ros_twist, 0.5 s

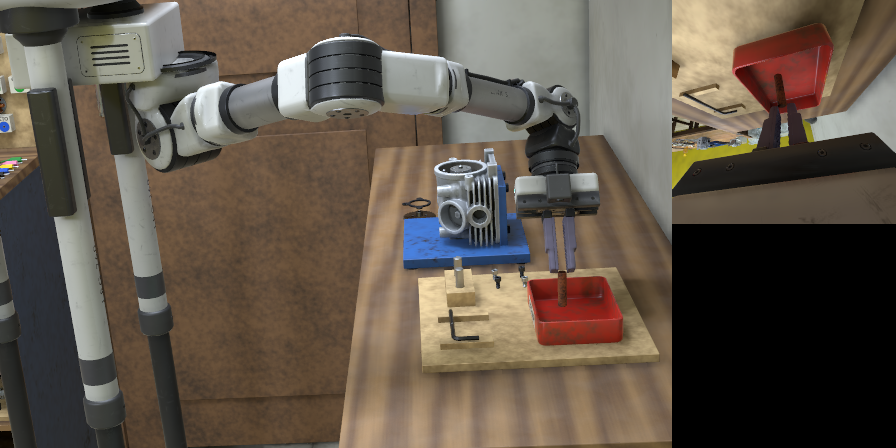R 776 -136 90, 0 -62 -79, 100 1 0, 11. Base. Camera 628 -1573 657, -10 94 -32, 99 8 -8

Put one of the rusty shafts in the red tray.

twist: {linear: {x: -0.001, y: -0.001, z: -0.022}, angular: {x: 0.00, y: 0.00, z: 0.00}}
gripper: {position: 0.010}
cmd_vel: {linear: {x: 0.000, y: 0.000}, angular: {z: 0.000}}
